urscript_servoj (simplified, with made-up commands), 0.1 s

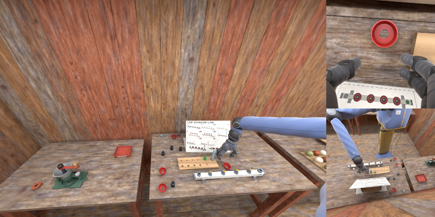R joints 93 75 -123 94 -60 -2 29, 612 -684 59, 0 0 -100, 17 98 0, 75, tips 0 -49 177, 15 48 178, -15 48 178. Torso joints 892. Base. Camera 145 -32 883, 85 -20 -50, -23 -97 -1
servoj([1.6197, 1.3028, -2.1394, 1.6410, -1.0512, -0.0279, 0.5044])
rq_move(130)
set_thumb([0.000, -0.049, 0.177])
set_index([0.015, 0.048, 0.178])
set_middle([-0.015, 0.048, 0.178])
set_torso([0.892])
set_base([0.000, 0.000, 0.0000])

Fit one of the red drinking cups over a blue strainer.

servoj([1.6165, 1.3470, -2.1330, 1.7010, -1.0564, -0.0596, 0.5128])
rq_move(129)
set_thumb([0.000, -0.050, 0.177])
